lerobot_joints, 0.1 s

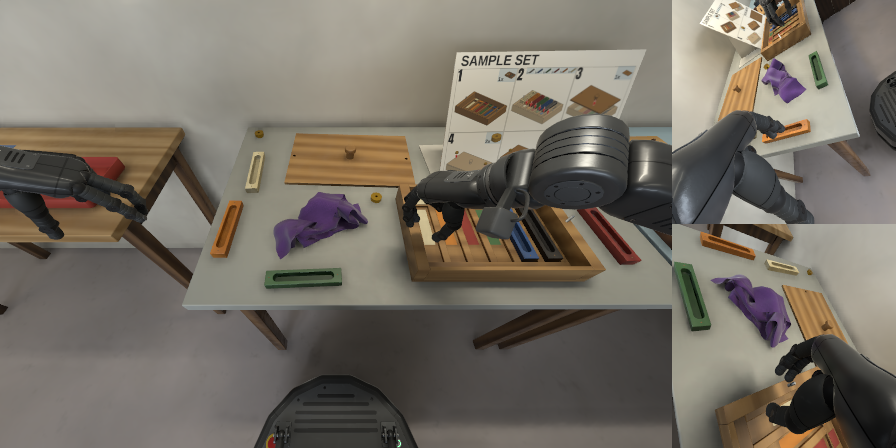R joints 104 64 -85 131 80 -62 28, 422 -160 110, -1 -1 -100, 74 67 -1, 35, tips 15 22 125, 24 72 126, 6 71 126, -10 40 66, -21 39 60. L joints 68 87 -41 105 121 -83 -50, 398 378 155, 0 0 -100, -34 94 0, 96, tips 15 12 123, 23 -106 124, 6 -106 125, -10 -40 66, -21 -38 60. Torso joints 176. Base. Head 0 43. Camera 160 1 468, 60 0 -80, 0 -100 0
{"right_j1.pos": 103.7, "right_j2.pos": 64.2, "right_j3.pos": -85.1, "right_j4.pos": 131.0, "right_j5.pos": 80.0, "right_j6.pos": -62.5, "right_j7.pos": 28.4, "right_grip.pos": 36, "right_thumb_x.pos": 15.0, "right_thumb_y.pos": 22.0, "right_thumb_z.pos": 124.8, "right_index_x.pos": 23.9, "right_index_y.pos": 71.5, "right_index_z.pos": 125.6, "right_middle_x.pos": 6.0, "right_middle_y.pos": 71.4, "right_middle_z.pos": 125.9, "right_ring_x.pos": -9.7, "right_ring_y.pos": 39.9, "right_ring_z.pos": 65.7, "right_little_x.pos": -21.0, "right_little_y.pos": 38.8, "right_little_z.pos": 59.5, "left_j1.pos": 67.9, "left_j2.pos": 86.9, "left_j3.pos": -41.1, "left_j4.pos": 104.9, "left_j5.pos": 121.4, "left_j6.pos": -82.9, "left_j7.pos": -49.6, "left_grip.pos": 100, "left_thumb_x.pos": 15.1, "left_thumb_y.pos": 12.3, "left_thumb_z.pos": 123.0, "left_index_x.pos": 23.3, "left_index_y.pos": -105.6, "left_index_z.pos": 124.3, "left_middle_x.pos": 6.0, "left_middle_y.pos": -106.2, "left_middle_z.pos": 125.3, "left_ring_x.pos": -10.2, "left_ring_y.pos": -39.9, "left_ring_z.pos": 66.4, "left_little_x.pos": -21.4, "left_little_y.pos": -38.5, "left_little_z.pos": 60.1, "t1.pos": 175.6, "forward.pos": 0.0, "left.pos": 0.0, "turn_left.pos": 0.0, "pan.pos": -0.1, "tilt.pos": 43.1}

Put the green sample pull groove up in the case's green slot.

{"right_j1.pos": 106.8, "right_j2.pos": 51.9, "right_j3.pos": -87.3, "right_j4.pos": 135.7, "right_j5.pos": 68.5, "right_j6.pos": -71.0, "right_j7.pos": 56.9, "right_grip.pos": 36, "right_thumb_x.pos": 14.8, "right_thumb_y.pos": 21.7, "right_thumb_z.pos": 124.8, "right_index_x.pos": 23.9, "right_index_y.pos": 71.4, "right_index_z.pos": 125.6, "right_middle_x.pos": 6.0, "right_middle_y.pos": 71.4, "right_middle_z.pos": 125.9, "right_ring_x.pos": -9.8, "right_ring_y.pos": 39.8, "right_ring_z.pos": 65.7, "right_little_x.pos": -20.7, "right_little_y.pos": 38.8, "right_little_z.pos": 59.6, "left_j1.pos": 68.2, "left_j2.pos": 86.9, "left_j3.pos": -40.9, "left_j4.pos": 104.9, "left_j5.pos": 121.6, "left_j6.pos": -83.2, "left_j7.pos": -49.5, "left_grip.pos": 100, "left_thumb_x.pos": 15.1, "left_thumb_y.pos": 12.0, "left_thumb_z.pos": 123.1, "left_index_x.pos": 22.6, "left_index_y.pos": -105.7, "left_index_z.pos": 124.2, "left_middle_x.pos": 5.5, "left_middle_y.pos": -106.2, "left_middle_z.pos": 125.3, "left_ring_x.pos": -10.3, "left_ring_y.pos": -39.8, "left_ring_z.pos": 66.8, "left_little_x.pos": -21.0, "left_little_y.pos": -38.4, "left_little_z.pos": 59.9, "t1.pos": 173.9, "forward.pos": 0.0, "left.pos": 0.0, "turn_left.pos": 0.0, "pan.pos": -0.2, "tilt.pos": 43.1}
